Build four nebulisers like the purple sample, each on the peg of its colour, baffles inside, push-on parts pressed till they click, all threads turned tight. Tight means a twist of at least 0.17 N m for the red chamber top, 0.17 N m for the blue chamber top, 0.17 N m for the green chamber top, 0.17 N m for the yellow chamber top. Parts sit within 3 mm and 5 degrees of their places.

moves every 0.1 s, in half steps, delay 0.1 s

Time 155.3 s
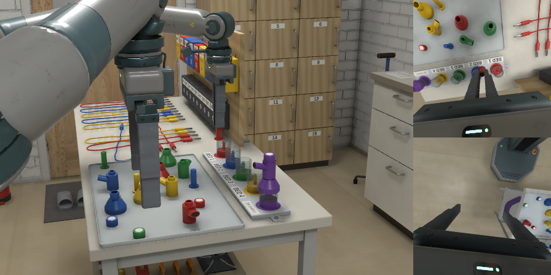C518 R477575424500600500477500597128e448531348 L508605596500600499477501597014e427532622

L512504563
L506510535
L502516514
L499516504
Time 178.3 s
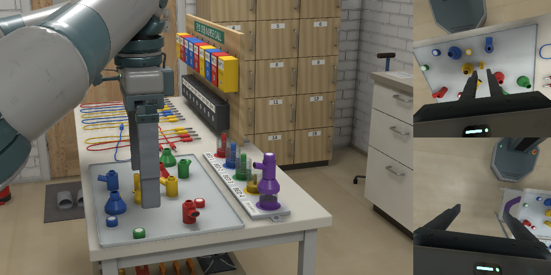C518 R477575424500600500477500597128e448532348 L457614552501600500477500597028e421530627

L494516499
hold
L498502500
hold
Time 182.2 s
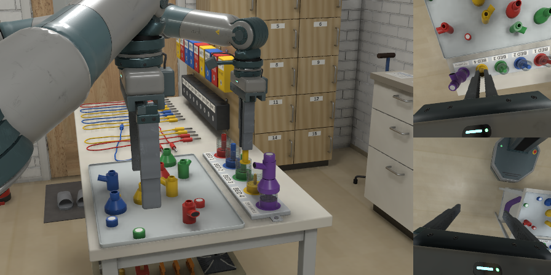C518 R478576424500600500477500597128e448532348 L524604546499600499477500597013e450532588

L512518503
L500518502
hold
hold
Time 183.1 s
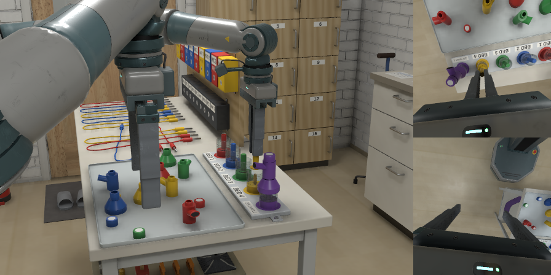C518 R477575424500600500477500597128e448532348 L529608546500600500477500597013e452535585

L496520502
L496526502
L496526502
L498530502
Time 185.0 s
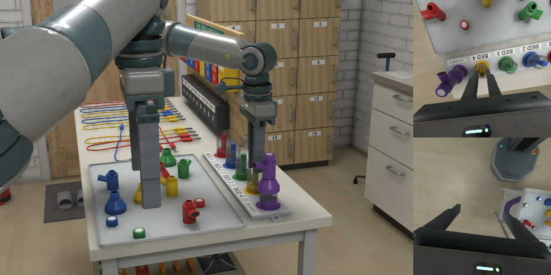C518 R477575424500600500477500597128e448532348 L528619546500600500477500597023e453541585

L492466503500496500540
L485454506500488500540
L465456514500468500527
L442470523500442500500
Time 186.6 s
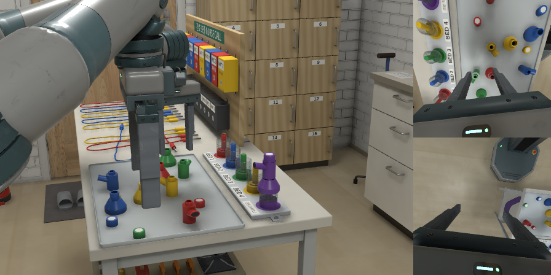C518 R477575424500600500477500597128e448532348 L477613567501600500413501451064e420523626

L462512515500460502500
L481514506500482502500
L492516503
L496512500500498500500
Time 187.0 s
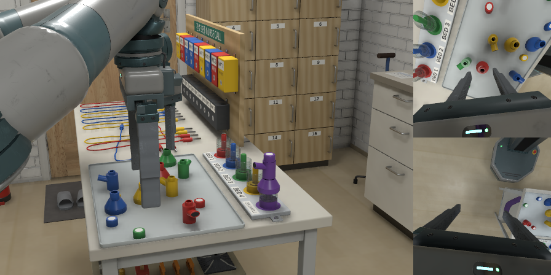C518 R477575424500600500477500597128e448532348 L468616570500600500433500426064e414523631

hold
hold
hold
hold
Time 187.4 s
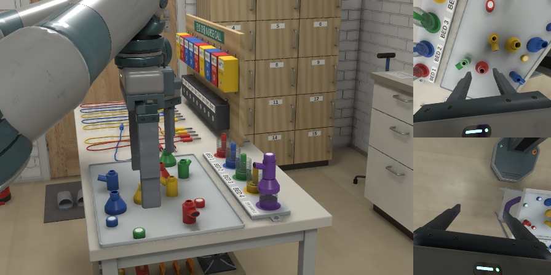C518 R477575424500600500477500597128e448532348 L468617570500600500433500425064e414524631

hold
L498506500
L498516500
L498536502
L498550502e514524496
L498560500e517530494
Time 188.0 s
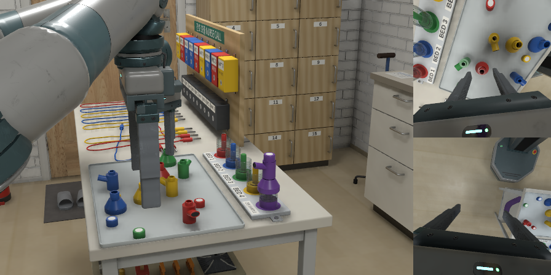C518 R477575424500600500477500597128e448532348 L468620570500600500433500425064e415526631

L498558498e517532494
L498548500e512526497
L498532500
L498516502
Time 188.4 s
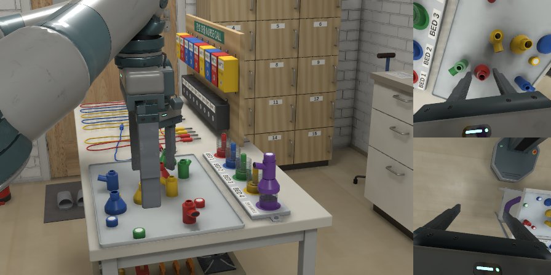C518 R477575424500600500477500597128e448532348 L468632570500600500433500425064e417531630

L498504500500500500460
L498500500500500500460
L498498500500500500460
L498498500500500500490
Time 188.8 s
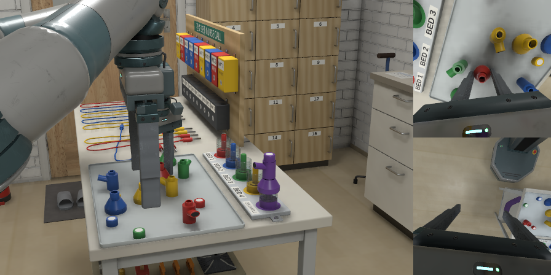C518 R477575424500600500477500597128e448532348 L468633570500600500433500425049e418532630

L498496500500500500490
L498486500500500500490
L498470500
L498444500
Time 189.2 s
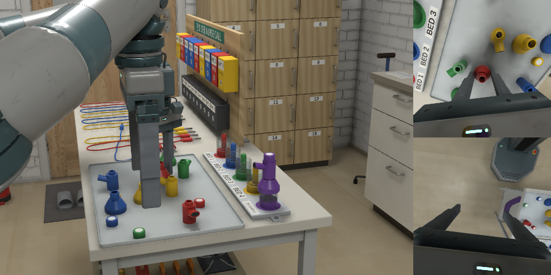C518 R477575424500600500477500597128e448532348 L468632570500600500433500425048e418532630

L500424502
L507420507500490500500
L518430518500476500500
L539452538500452500500e496476497
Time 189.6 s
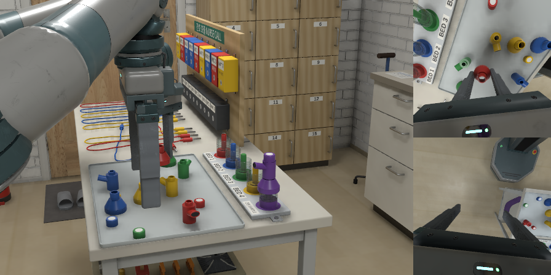C518 R477575424500600500477500597128e448532348 L469620571500600500436500423048e415526631

L560468559500428500500e500482496
L578478575500408500500
L589480584500396500500
L593482587502392500500
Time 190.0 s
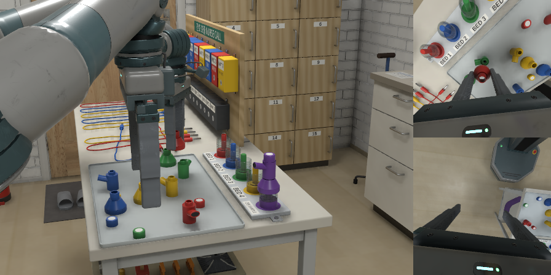C518 R477575424500600500477500597128e448532348 L480614582499600499476499403048e414523631

L594480589502390498500
L594480589502388498500e537498469
L593482587502390498500
L587486582504398498500
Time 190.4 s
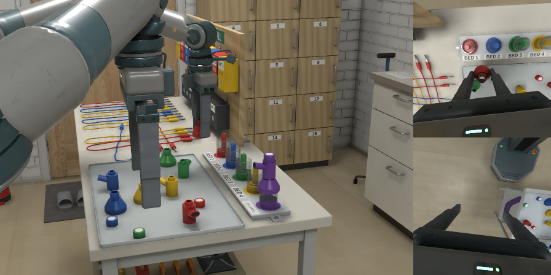C518 R477575424500600500477500597128e448532348 L499610599499600499551499414048e421523626

L575492571504412500500
L553500552502436500500
L532508532502458498500
L514516516502480498500
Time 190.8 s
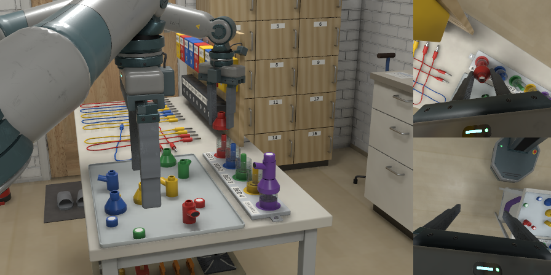C518 R478575424500600500477500597128e448532348 L510610609499600499582500442048e427525621

L503518506
L500512500
L498506500
hold
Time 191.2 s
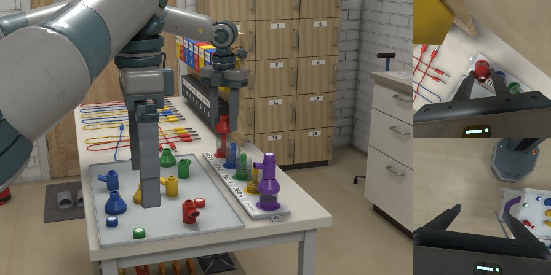C518 R477575424500600500477500597128e448532348 L511612610500600500585500447048e428527620

hold
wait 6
L496512499
L496526499
L496532499
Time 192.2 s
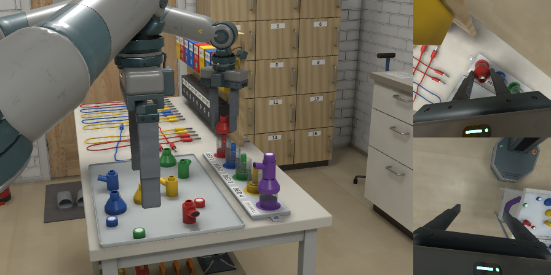C518 R477575424500600500477500597128e448532348 L511613610500600500585500447048e428527620

L496526500
L498518500
L498514500
L498512498
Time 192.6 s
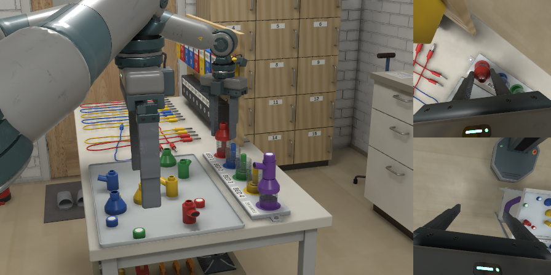C518 R477575424500600500477500597128e448532348 L511619610500600500585500447048e429530620

L496510499500504500500
L496506500500528500500
L496504499500558500500
L496504499500590500500
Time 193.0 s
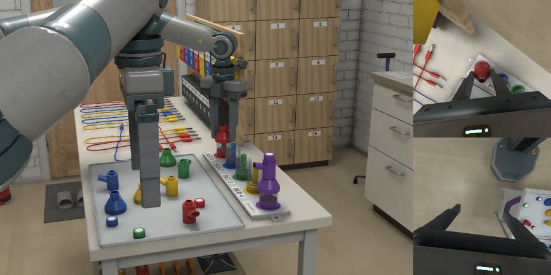C518 R477575424500600500477500597128e448532348 L511620610500600500582500443048e429531620

L498504498500610500500e502516500
L498504498500622500500
L498504498500624500500
L498504498500624500500
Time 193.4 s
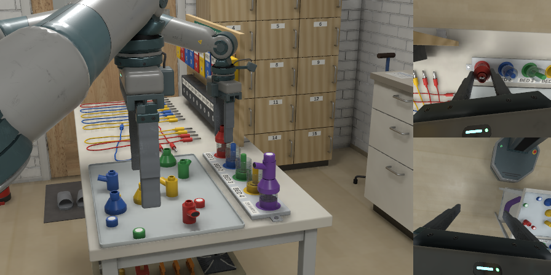C518 R477575424500600500477500597128e448532348 L511620610500600500535500406048e428533621

L498504498500624500500e502516500
L498504498500626500500
L498504498500626500500
L498504498500626500500
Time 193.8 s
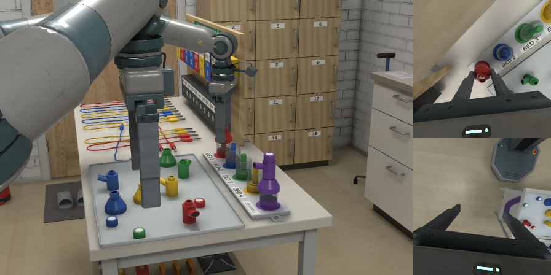C518 R477575424500600500477500597128e448532348 L511620610500600500460500408048e428535621

L498504498500626500500e504510498
L498504498500626500500
L498502498500624500500
L496502499500624500500
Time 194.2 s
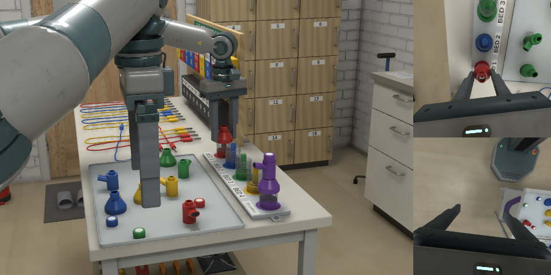C518 R477575424500600500477500597128e448531348 L511620610500600500404500471048e428537622

L496502497500624500500
L496502497500626500500
L496502497500626500500
L496502497500626500500e506512497
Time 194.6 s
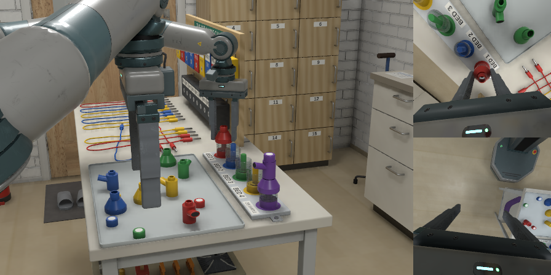C518 R477575424500600500477500597128e448531348 L511620610500600501407500536048e428538623

L496502497500626500500
L496502497500624502500
L496502499500618502500
L496502499500582502500
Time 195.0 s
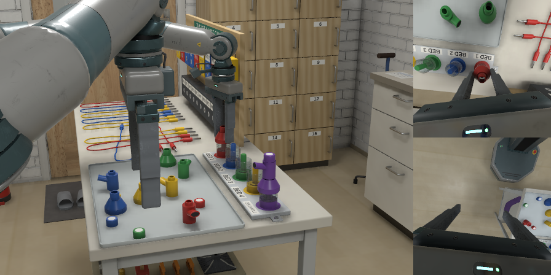C518 R477575424500600500477500597128e448532348 L511620610500600501466500594048e427540623

L496502499500542500500
hold
hold
hold
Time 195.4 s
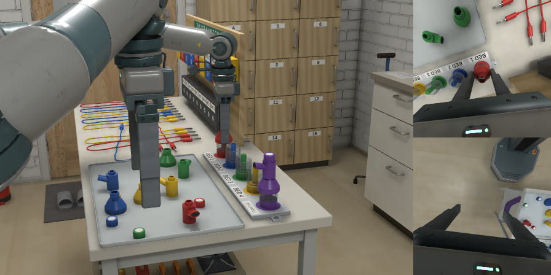C518 R477575424500600500477500597128e448532348 L511620610501600500492500600048e427541623

L498498500
hold
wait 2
L498498500500500500510
hold
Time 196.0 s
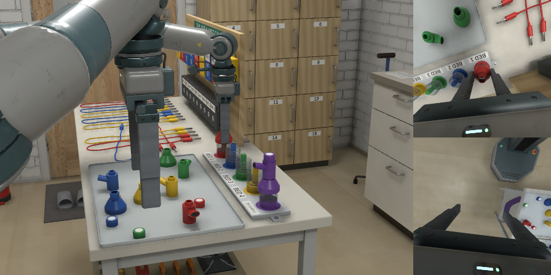C518 R477575424500600500477500597128e448532348 L511620610500600500492500600054e427541623

hold
hold
L496498500500490500500
L496500499500464500500
L496500499500432500500
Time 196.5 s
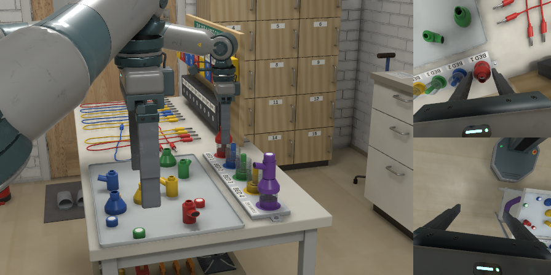C518 R477575424500600500477500597128e448532348 L511620610500600500489500599058e427541623

L496500499500404500500
L498498498500386500500
L498498500500378500500
L498498500500376500500e509494491
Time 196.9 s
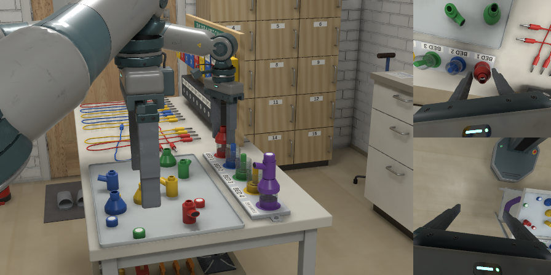C518 R477575424500600500477500597128e448532348 L511621610500600501428499570058e428540623

L498498500500374500500
L498498498500374500500
L498498500500374498500
L498498500500376498500
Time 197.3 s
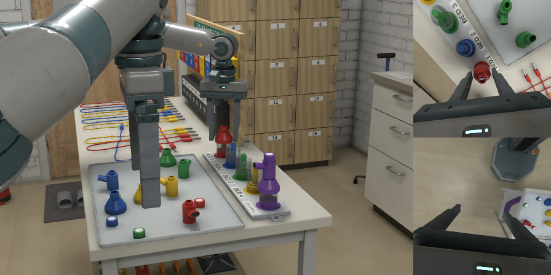C518 R477575424500600500477500597128e448532348 L511621610499600500400499509058e428539622

L496498500500376498500e507494495
L498498500500376500500
L498498498500376500500
L498500500500382500500
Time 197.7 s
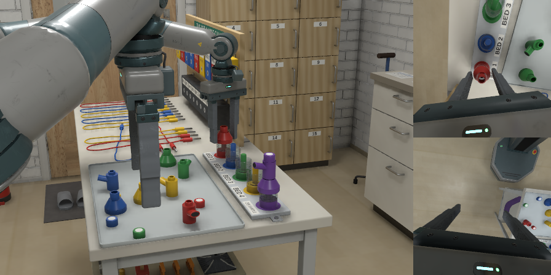C518 R477575424500600500477500597128e448532348 L511621610499600500429500430058e428537622

L498498500500400498500
L498498500500426498500e505496495
L498498498500460500500
L496498499500484500500
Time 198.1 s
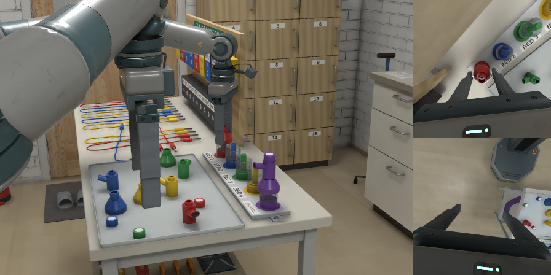C518 R477575424500600500477500597128e448532348 L511621610500600500469500405058e428537622

L498498500
hold
hold
L496498500500500500460
L496498500500500500460
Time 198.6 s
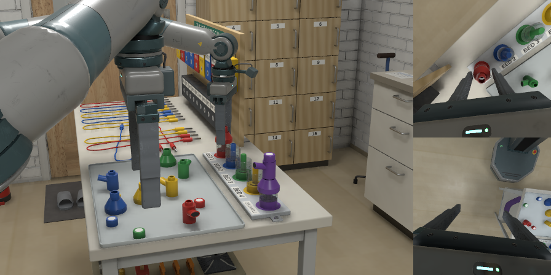C518 R477575424500600500477500597128e448532348 L511621610500600500472500404058e428536622

L498498500500500500460
L496498499500500500490
L496498499500512500490
L496498499500538500490
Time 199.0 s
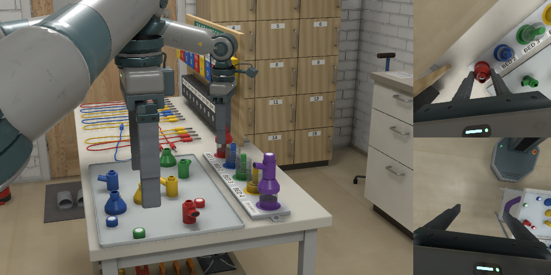C518 R477575424500600500477500597128e448532348 L511621610500600500472500404048e428536622

L496498499500570500500
L496498499500596500500
L496498499500612500500
L496498499500620500500e507506495
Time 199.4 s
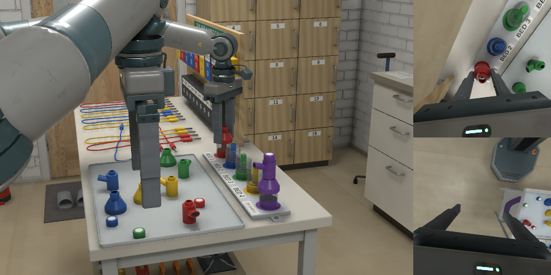C518 R477575424500600500477500597128e448532348 L511621610500600500435500424048e428537622

L496498499500624500500
L496498499500624500500
L496498499500624500500
L496498499500622500500
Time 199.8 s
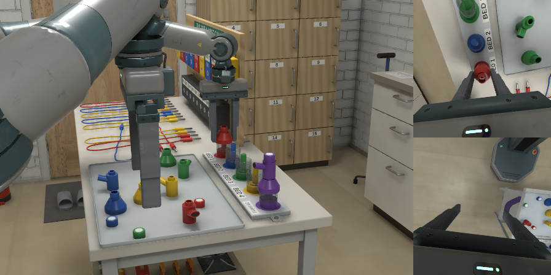C518 R477575424500600500477500597128e448532348 L511621610500600500401500489048e428538623

L496498499500624500500
L496498499500624500500
L496498499500624500500
L496498499500622500500e507506495
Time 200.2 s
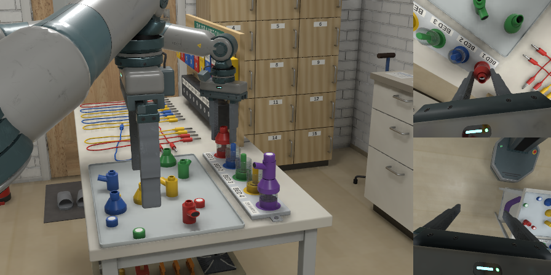C518 R477575424500600500477500597128e448532348 L511621610500600500426500568048e427541623

L496498499500622500500
L496498499500624500500
L496498499500608500500
L496498499500570500500
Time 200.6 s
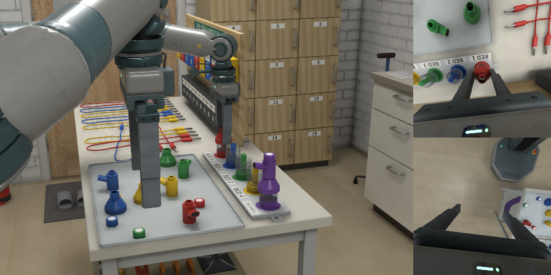C518 R477575424500600500477500597128e448531348 L511621610500600500483500598048e427541623

hold
hold
hold
L496498499500502500510
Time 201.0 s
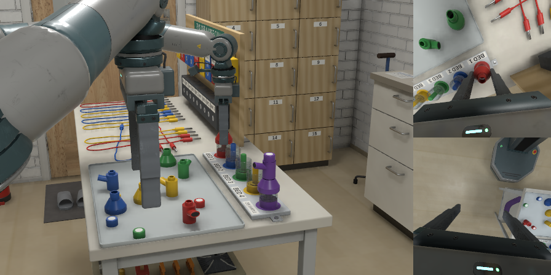C518 R477575424500600500477500597128e448531348 L511621610500600501504499600048e427542623

hold
hold
hold
L498498500498498500500
